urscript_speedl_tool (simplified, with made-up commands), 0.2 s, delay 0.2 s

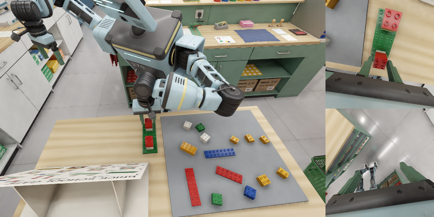R -534 405 702, 0 100 0, -87 0 49, 110. L -63 565 445, 0 100 0, -100 0 -9, 40. Base. Camera 625, 0 73 68, 100 0 0

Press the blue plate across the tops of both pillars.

right: speedl(in_tool([0.000, 0.000, 0.000, 0.00, 0.00, 0.00]), a=5)
right: rq_move(0)
left: speedl(in_tool([-0.001, -0.001, -0.023, 0.00, 0.00, 0.00]), a=5)
left: rq_move(149)
set_base([0.000, 0.000, 0.00])
